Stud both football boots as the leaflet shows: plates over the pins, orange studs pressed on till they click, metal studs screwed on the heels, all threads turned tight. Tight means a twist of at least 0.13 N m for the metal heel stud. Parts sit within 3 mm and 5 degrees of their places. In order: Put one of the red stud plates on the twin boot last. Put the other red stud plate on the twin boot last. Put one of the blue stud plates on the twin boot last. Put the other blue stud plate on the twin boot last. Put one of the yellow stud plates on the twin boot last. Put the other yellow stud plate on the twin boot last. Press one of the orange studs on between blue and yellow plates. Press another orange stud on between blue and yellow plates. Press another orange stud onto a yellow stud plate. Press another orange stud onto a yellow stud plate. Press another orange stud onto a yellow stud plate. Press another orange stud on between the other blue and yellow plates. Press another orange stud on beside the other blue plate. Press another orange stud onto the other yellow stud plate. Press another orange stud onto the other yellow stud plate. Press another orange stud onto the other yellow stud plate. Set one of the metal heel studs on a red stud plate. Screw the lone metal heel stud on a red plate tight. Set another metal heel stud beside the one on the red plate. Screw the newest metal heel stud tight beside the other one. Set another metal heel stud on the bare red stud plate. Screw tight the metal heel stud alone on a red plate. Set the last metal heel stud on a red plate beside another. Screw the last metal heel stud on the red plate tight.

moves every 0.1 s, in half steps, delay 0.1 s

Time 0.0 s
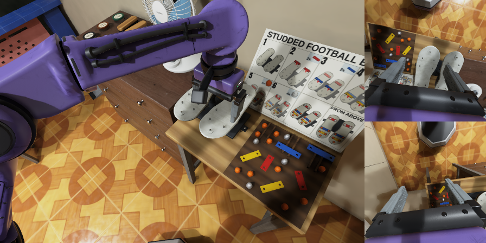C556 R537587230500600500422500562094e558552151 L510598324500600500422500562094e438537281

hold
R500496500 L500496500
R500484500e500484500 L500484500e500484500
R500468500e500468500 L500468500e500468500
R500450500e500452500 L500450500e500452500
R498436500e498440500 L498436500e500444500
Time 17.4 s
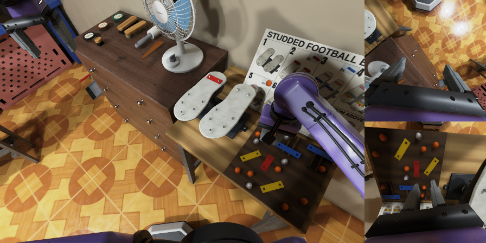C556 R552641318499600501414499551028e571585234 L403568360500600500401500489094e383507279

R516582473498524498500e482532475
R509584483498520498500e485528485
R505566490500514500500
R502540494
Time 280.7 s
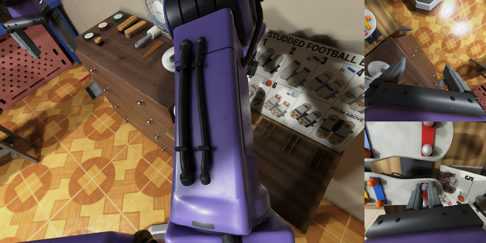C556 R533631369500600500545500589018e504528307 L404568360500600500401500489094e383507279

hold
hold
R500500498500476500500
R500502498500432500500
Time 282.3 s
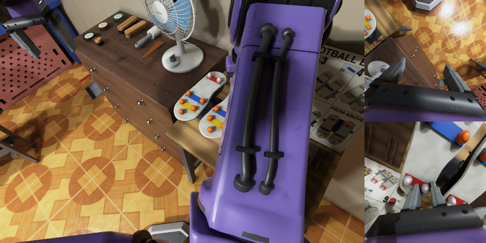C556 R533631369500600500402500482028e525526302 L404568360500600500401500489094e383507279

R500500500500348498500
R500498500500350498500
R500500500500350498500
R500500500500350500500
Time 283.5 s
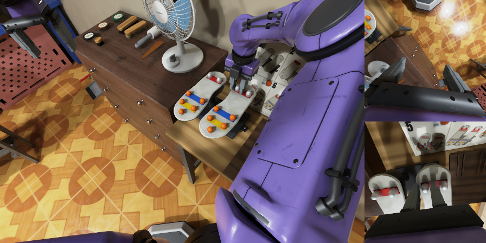C556 R533631370500600499589500454028e544536297 L404568360500600500401500489094e383507279

hold
hold
R500500498500496500472
hold
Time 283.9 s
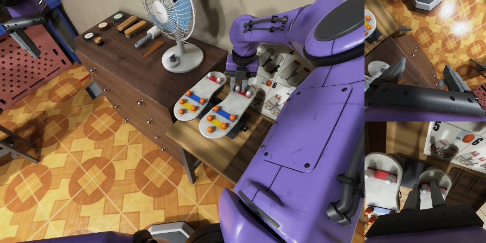C556 R533631370500600500598500478028e545537296 L404568360500600500401500489094e383507279

R500500500
Re504504498
R500500500500524500500
R500500500500566500500
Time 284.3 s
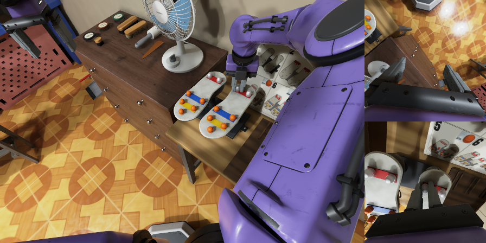C556 R533631370500600500598500479018e546537296 L404568360500600500401500489094e383507279

R500500500500606500500
R500500500500630500500
R500500500500640500500
R500500500500642500500
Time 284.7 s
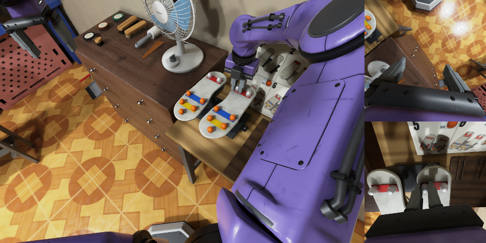C556 R533631370500600500573500431018e542533297 L404568360500600500401500489094e383507279

R500500500500642500500
R500500500500642500500e465480511
R500500500500642500500
R500500500500644500500
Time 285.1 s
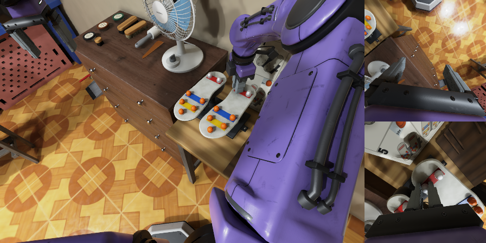C556 R533631370500600500504500400018e536530299 L404568360500600500401500489094e383507279

R500500500500644500500
R500500500500644500500
R500500500500642500500
R500500500500642500500
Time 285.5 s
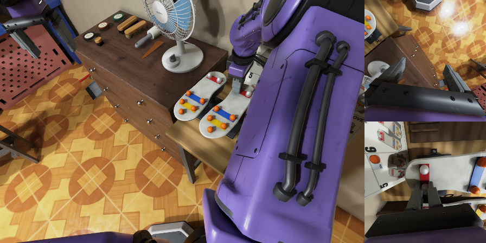C556 R533631370500600500432500427018e529527301 L404568360500600500401500489094e383507279

R500500500500642500500
R500500500500644500500
R500500500500644502500
R500500500500644502500
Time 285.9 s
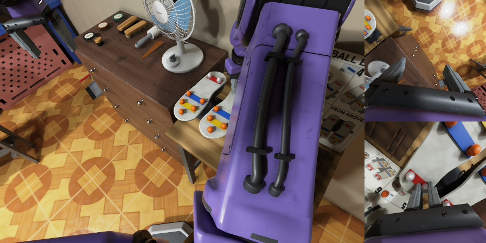C556 R533631370500600500401500486018e523526303 L404568360500600500401500489094e383507279

R500500500500642500500
R500500500500642500500
R500500500500642500500
R500500500500642500500
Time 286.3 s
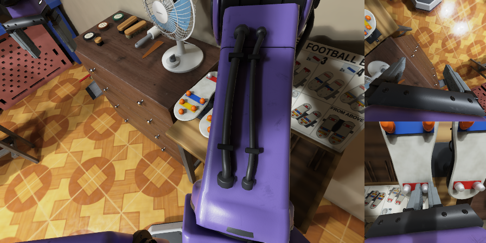C556 R533631370500600500420500560018e516526304 L404568360500600500401500489094e383507279

R500500500500644500500
R500500500500644500500
R500500500500622500500
R500500500500578500500
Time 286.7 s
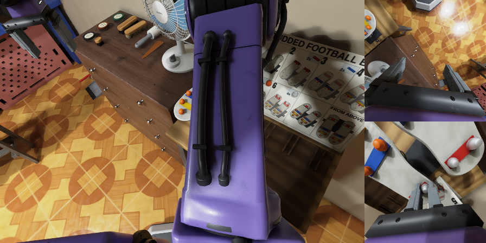C556 R533631370500600500486500599018e510527306 L404568360500600500401500489094e383507279

hold
hold
hold
hold
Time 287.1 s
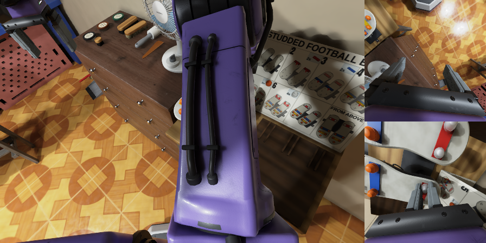C556 R533631370500600500519500598017e507527306 L404568360500600500401500489094e383507279

R500500500500532500500
R500500500500556500500
R500500500500556500500
hold
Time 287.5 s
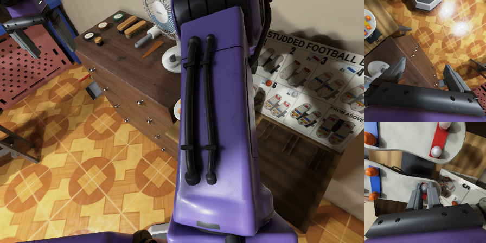C556 R533631369500600500530500595018e506528306 L404568360500600500401500489094e383507279

hold
hold
hold
hold
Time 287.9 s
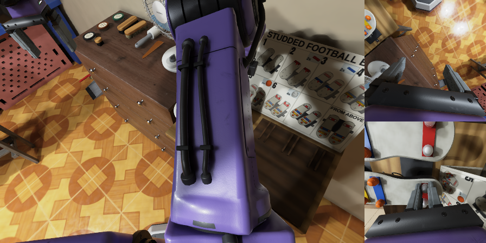C556 R533631370500600500544500590018e505528307 L404568360500600500401500489094e383507279

R500500500500502500510
hold
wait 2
R500490500
R500472498
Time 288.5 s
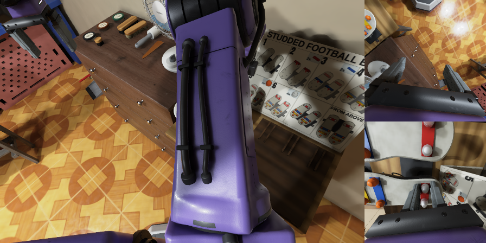C556 R533631370500600500545500589028e505528307 L404568360500600500401500489094e383507279

R498450494
R495428484
R491416461500500500532
R485410433
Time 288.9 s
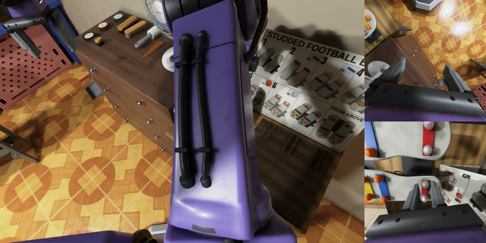C556 R533625369500600500545500589028e505524305 L404568360500600500401500489094e383507279

R479416406
R475424388
R476440390
R479456408
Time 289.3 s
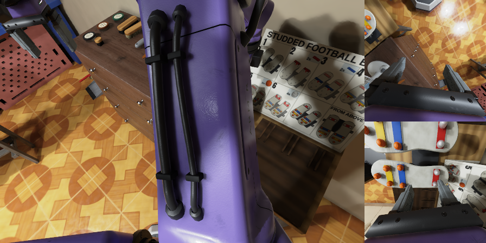C556 R530610355500600501545499589060e498506291 L403568360500600500401500489094e383507279

R484464423
R484460427
R487462437
R489472457
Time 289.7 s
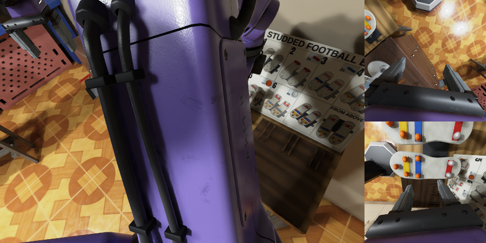C556 R527604342500600501545500589060e495498280 L404568360500600500401500489094e383507279

hold
R499494492
hold
hold
